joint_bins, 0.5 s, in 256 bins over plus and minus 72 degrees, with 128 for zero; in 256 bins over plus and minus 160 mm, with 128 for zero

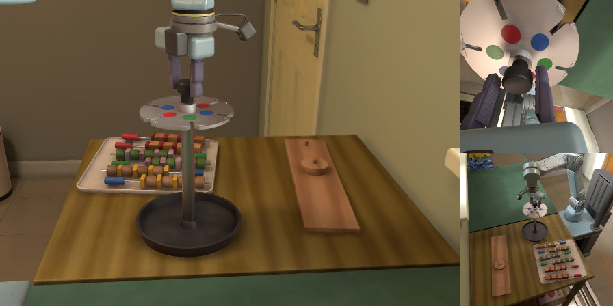R joints -11 16 11 73 -40 112 131, 504 150 273, 0 -1 -100, 56 -83 0, 45. Torso joints 510. Base. Camera 473 -604 510, 11 90 -42, 99 -11 2

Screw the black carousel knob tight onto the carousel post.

134 133 143 122 121 131 34 161 128 128 128 128
